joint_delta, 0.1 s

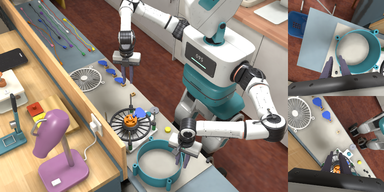R joints 124 48 -111 109 -67 86 10, 423 -210 225, 2 3 -100, -72 69 1, 24. L joints 107 53 -111 101 -81 81 -107, 466 279 119, 0 0 -100, 47 -88 0, 26. Torso joints 344. Base. Camera 1010 739 1272, -41 -56 -72, -81 58 1

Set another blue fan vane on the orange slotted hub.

R493590495547465522384500 L500500500501499500501500 B500500500
